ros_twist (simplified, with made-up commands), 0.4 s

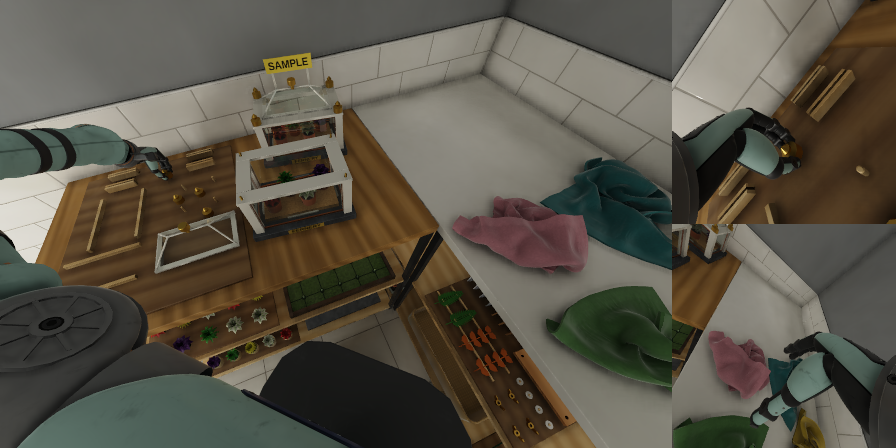R 428 -298 287, 0 0 -100, 98 20 0, 81, tips 13 -10 103, 18 89 104, 3 90 105. L 449 699 34, 0 1 -100, -83 -56 0, 16, tips 12 -25 104, 21 -53 105, 6 -52 105. Base. Head 20 47. Camera 155 29 493, 50 23 -83, 34 -94 -6

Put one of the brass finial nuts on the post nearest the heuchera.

right_twist: {linear: {x: 0.000, y: 0.000, z: 0.000}, angular: {x: 0.00, y: 0.00, z: 0.00}}
right_gripper: {position: 0.081}
right_thumb: {thumb_x: 0.000, thumb_y: 0.000, thumb_z: 0.000}
right_index: {index_x: 0.000, index_y: 0.000, index_z: 0.000}
right_middle: {middle_x: 0.000, middle_y: 0.000, middle_z: 0.000}
left_twist: {linear: {x: 0.055, y: -0.168, z: 0.095}, angular: {x: 0.00, y: 0.00, z: 0.00}}
left_gripper: {position: 0.001}
left_thumb: {thumb_x: 0.000, thumb_y: 0.000, thumb_z: 0.000}
left_index: {index_x: 0.000, index_y: 0.000, index_z: 0.000}
left_middle: {middle_x: 0.000, middle_y: 0.000, middle_z: 0.000}
cmd_vel: {linear: {x: 0.000, y: 0.000}, angular: {z: 0.000}}
head: {pan: 0.00, tilt: 0.00}
